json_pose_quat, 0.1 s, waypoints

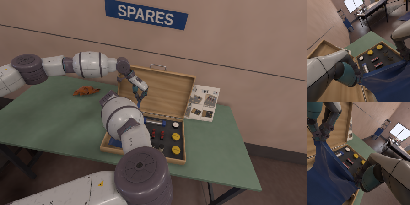R 746 -253 224, 1 0 -100, 61 -79 0, 0, tips 20 47 153, 30 58 154, 8 58 153. L 926 -158 271, 0 0 -100, -48 88 0, 0, tips 21 -52 153, 30 -63 155, 5 -58 153. Base. Camera 296 -562 928, 67 31 -67, 52 -84 13
{"right": {"position": [0.746, -0.253, 0.224], "rotation": [0.001, -0.946, -0.325, -0.005], "gripper": 0.000, "thumb": [0.020, 0.047, 0.153], "index": [0.030, 0.058, 0.154], "middle": [0.008, 0.058, 0.153]}, "left": {"position": [0.926, -0.158, 0.271], "rotation": [0.000, -0.249, 0.969, 0.001], "gripper": 0.000, "thumb": [0.021, -0.052, 0.153], "index": [0.030, -0.063, 0.155], "middle": [0.005, -0.058, 0.153]}, "base": [0.000, 0.000, 0.000]}

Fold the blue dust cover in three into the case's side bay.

{"right": {"position": [0.741, -0.241, 0.217], "rotation": [-0.001, -0.946, -0.324, 0.002], "thumb": [0.027, 0.084, 0.135], "index": [0.028, 0.035, 0.142], "middle": [0.007, 0.048, 0.147]}, "left": {"position": [0.920, -0.145, 0.263], "rotation": [0.001, -0.250, 0.968, 0.001], "thumb": [0.027, -0.089, 0.135], "index": [0.028, -0.036, 0.142], "middle": [0.008, -0.048, 0.147]}}
